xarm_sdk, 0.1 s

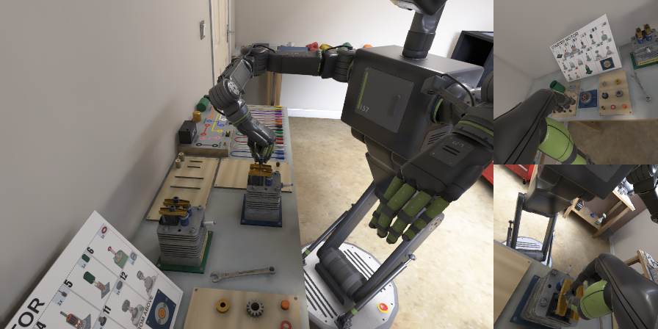R 426 -93 187, -1 0 -100, -79 62 0, 2, tips 15 35 124, 16 59 125, 7 45 63, -11 43 56, -22 42 51. L 405 344 339, 0 0 -100, -100 0 0, 96, tips 15 12 123, 21 -106 124, 4 -106 125, -13 -107 122, -28 -104 102. Base. Camera 780 530 652, -36 -74 -56, -90 43 2
right.set_servo_cartesian([426.1, -93.0, 187.2, 179.7, -0.3, -128.1])
right.set_gripper_position(18)
right.move_thumb(15.0, 35.2, 124.0)
right.move_index(15.6, 59.5, 125.0)
right.move_middle(6.7, 45.0, 62.8)
right.move_ring(-10.5, 43.0, 55.6)
right.move_little(-22.0, 41.8, 50.9)
left.set_servo_cartesian([405.0, 343.8, 339.0, 179.9, -0.1, -90.0])
left.set_gripper_position(850)
left.move_thumb(15.0, 12.0, 123.1)
left.move_index(21.1, -105.7, 124.2)
left.move_middle(4.0, -106.2, 125.3)
left.move_ring(-12.6, -106.9, 121.5)
left.move_little(-28.2, -104.4, 102.2)
base.move(0.0, 0.0, 0.0)

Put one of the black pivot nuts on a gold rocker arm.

right.set_servo_cartesian([425.8, -92.7, 186.5, 179.8, -0.3, -128.1])
right.set_gripper_position(1)
right.move_thumb(15.9, 44.8, 121.3)
right.move_index(16.5, 51.5, 122.6)
right.move_middle(6.7, 45.0, 62.7)
right.move_ring(-10.7, 43.3, 55.3)
right.move_little(-21.4, 41.1, 51.0)
left.set_servo_cartesian([404.8, 344.6, 338.9, 179.8, -0.1, -90.0])
